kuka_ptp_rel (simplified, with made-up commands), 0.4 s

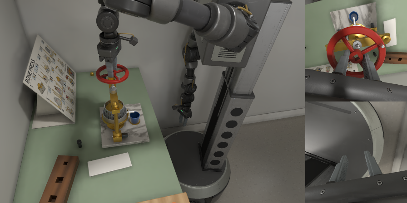R joints 5 7 -117 25 6 -5 -93, 82 -174 397, 3 24 -97, 47 -86 -19, 40. L joints 117 29 -117 115 -69 16 -16, 480 214 1070, -1 0 -100, 16 99 0, 30. Torso joints 798. Base. Camera 326 942 1572, -1 -75 -66, -100 -4 6

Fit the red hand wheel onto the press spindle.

R: PTP_REL {A1 -0.12, A2 -0.06, A3 -0.01, A4 -0.24, A5 0.17, A6 0.14, A7 -0.02}
L: PTP_REL {A1 -3.58, A2 -0.13, A3 -0.96, A4 -0.36, A5 1.23, A6 -3.86, A7 -0.03}
L: GRIP(20.7)
